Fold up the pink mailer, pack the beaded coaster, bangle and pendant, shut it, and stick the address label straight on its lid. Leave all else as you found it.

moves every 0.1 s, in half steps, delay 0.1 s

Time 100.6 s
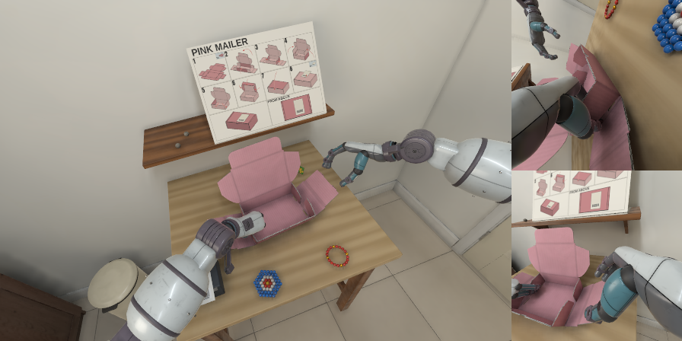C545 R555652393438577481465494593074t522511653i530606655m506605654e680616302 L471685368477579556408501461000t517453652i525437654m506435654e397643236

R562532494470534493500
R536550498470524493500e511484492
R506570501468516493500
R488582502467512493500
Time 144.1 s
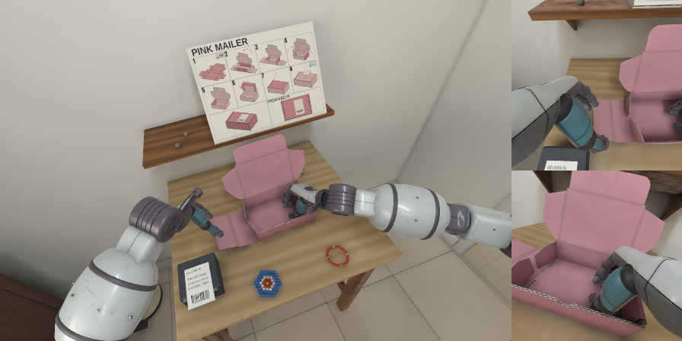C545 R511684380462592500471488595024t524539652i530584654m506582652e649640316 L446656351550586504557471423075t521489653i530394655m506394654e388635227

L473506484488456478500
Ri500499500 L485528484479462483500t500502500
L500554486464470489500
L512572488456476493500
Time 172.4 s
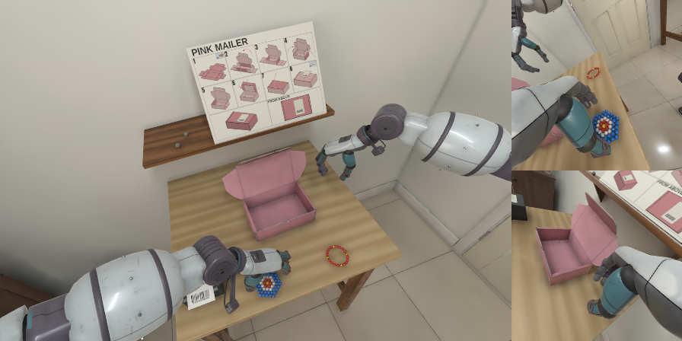C545 R552653395496600491415501553046t521525653i530591654m506591654e666609318 L488679316500600500410500457094t521499653i530385655m506385655e382577243

L503522491500512500500
L503526493
L502522500
L500524500
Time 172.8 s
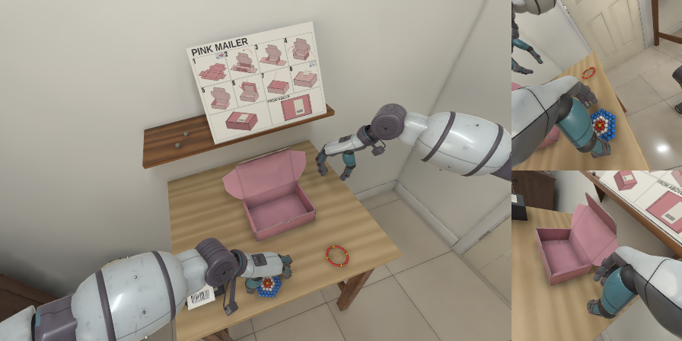C545 R552653395496600491415501553046t521525653i530591654m506591654e666609318 L488683315500600500408500462094t521499653i530385655m506385655e382579244

L500522500
L500514500
hold
hold
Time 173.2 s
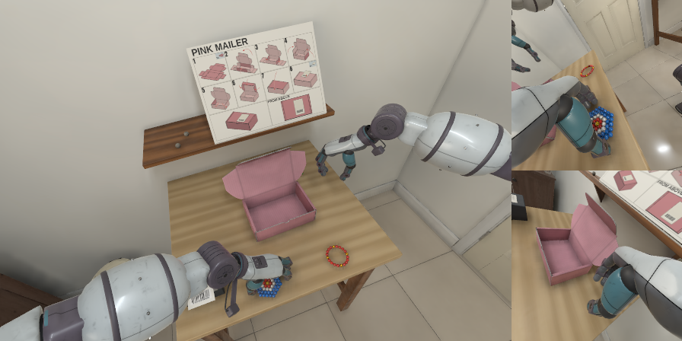C545 R552653395496600491415501553046t521525653i530591654m506591654e666609318 L488686315500600501407500462094t521499653i530385655m506385654e383582245

L500504500498500500500t500497500i500501500m500502500
Lt500494500i500504500m500505500
Lm500505500
Lt500494500i500504499m500505500
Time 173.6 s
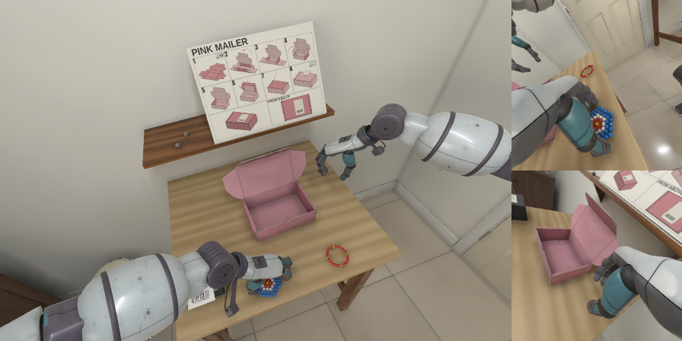C545 R552653395496600491415501553046t521525653i530591654m506591654e666609318 L488686315501600500407501462089t521496653i530387655m506386654e383582245

Lt500494501i500504500m500505501
Lt500495500i500505500m500505500
Lt500495500i500506500m500505500
Li500501500m500505500
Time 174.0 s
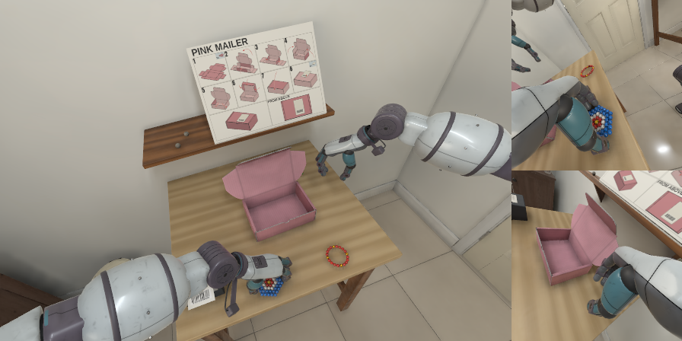C545 R552653395496600491415501553046t521525653i530591654m506591654e666609318 L488686315501600500407501462080t521492653i530392655m506391654e383582245

Lt500501500i500499500m500505500
hold
Lt500499500i500501500m500500501
Lt501493500i500504500m500501500
Lt501489500i500507500m500502500
Lt501486500i500508500m500503500
Lm500504500
Li500509500m500505500
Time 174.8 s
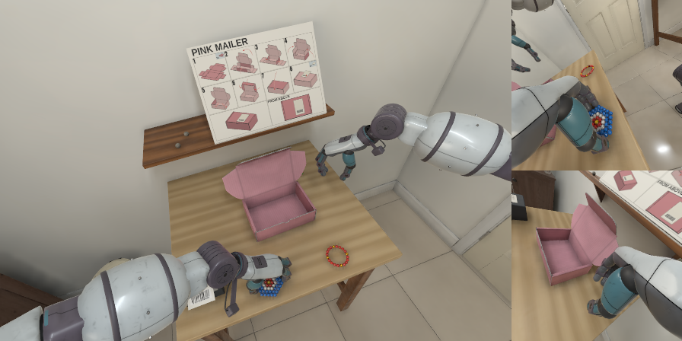C545 R552653395496600491415501553046t521525653i530591654m506591654e666609318 L488686315500600500407500462076t521490653i530393654m506393654e383582245

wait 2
L498482498e500484498
L498456498e496472490
L500426500e496464485
L498412502500502500500e495462481
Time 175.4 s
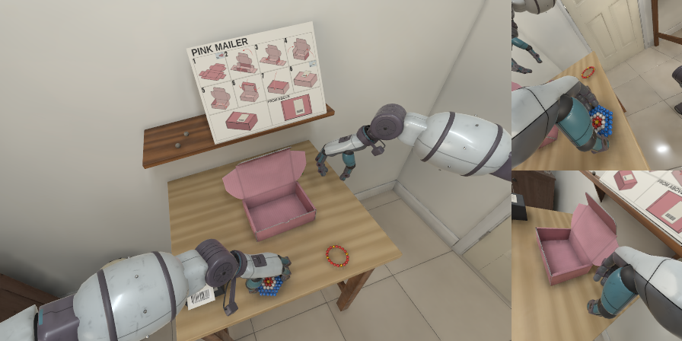C545 R552653395496600491415501553046t521525653i530591654m506591654e666609318 L488682315500600500407500462076t521490653i530394655m506394654e382579244

L479422523
L457444549
L440468568
L431476578e503504506
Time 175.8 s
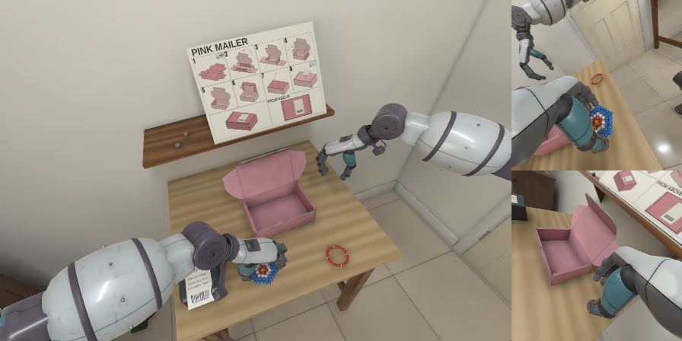C545 R552653395496600491415501553046t521525653i530591654m506591654e666609318 L484666320500600500407500463076t521490653i530394655m506394654e381573240

R500500500 L430480580e504506510
L430480580e507508517
L429482578500502502500e510506523
L430480580e513504528
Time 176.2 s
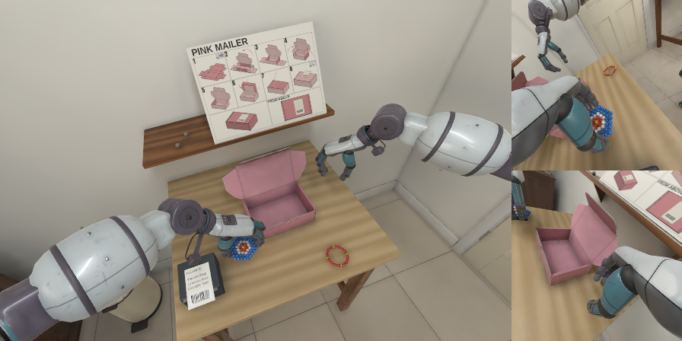C545 R552653395496600491415501553046t521525653i530591654m506591654e666609318 L469662336501600500407501463076t521490653i530394655m506394654e381575241

L434478581e515506534
L445486575e518508540
L503486568e526498551
L562494557e537492565
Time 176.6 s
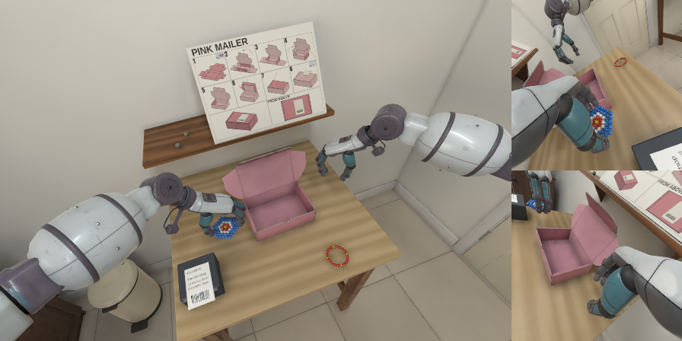C545 R552653395496600491415501553046t521525653i530591654m506591654e666609318 L455658353501600500407500464076t521490653i530394655m506394654e384577248

L597498551e547492578
R502500502500500500500 L599498551e551490577
L597500549500502500500e552490571
L597498548e556492570
